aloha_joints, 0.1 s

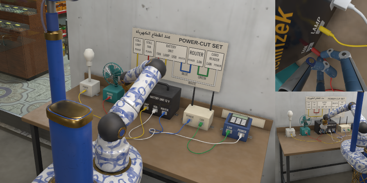R joints 9 59 54 94 96 -49 78, 608 233 40, 40 2 -92, -91 -6 -40, 14, tips 0 28 100, 9 1 135, -8 2 135. Torso joints 534. Base. Camera -720 -562 894, 78 46 -43, 52 -85 4
[0.149, 1.032, 0.942, 1.647, 1.680, -0.861, 1.366, 0.10, 0.000, 0.028, 0.100, 0.009, 0.001, 0.135, -0.008, 0.002, 0.135, 0.534, 0.000, 0.000, 0.000]

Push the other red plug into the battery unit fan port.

[0.147, 1.038, 0.941, 1.631, 1.683, -0.862, 1.353, 0.00, 0.000, 0.028, 0.100, -0.002, 0.000, 0.128, 0.002, 0.000, 0.128, 0.534, 0.000, 0.000, 0.000]
